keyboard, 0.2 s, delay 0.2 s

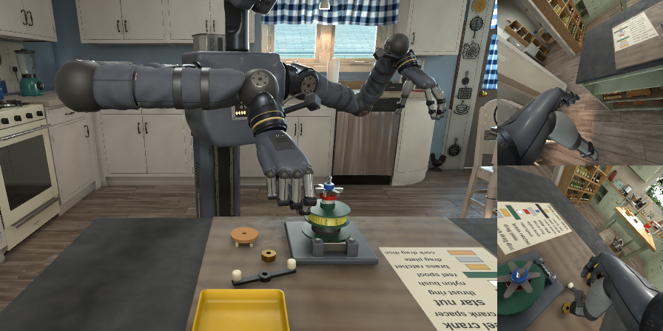R 74 233 522, 3 100 1, 36 0 -93, 16, tips 17 25 106, 17 69 107, 6 43 74, -10 40 66, -22 39 60. L 498 132 1004, 0 100 0, -51 0 86, 96, tips 15 12 123, 21 -106 124, 4 -106 125, -13 -107 122, -28 -104 102. Base. Camera 344, 0 28 96, 100 0 0

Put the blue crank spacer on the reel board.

R> d28 r16 w27 x1
